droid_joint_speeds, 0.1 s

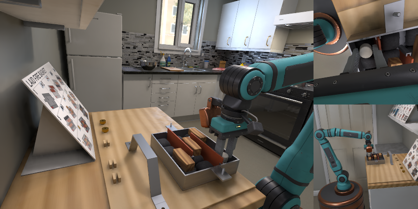R joints -8 -24 124 0 80 85, 407 48 64, 0 0 -100, 98 22 0, 33. Camera 716 420 355, -22 -92 -32, -98 20 7

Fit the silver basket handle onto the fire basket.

[0.00, -0.01, -0.12, 0.00, 0.13, 0.00, 0.60]
